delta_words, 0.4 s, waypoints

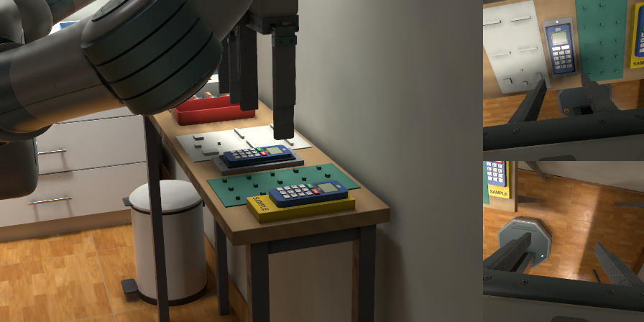R 22 301 1015, 0 100 0, 30 0 -95, 128. L -34 402 1518, 0 100 0, 28 0 -96, 70. Camera 555, -1 34 94, 100 3 0

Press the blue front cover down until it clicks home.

done
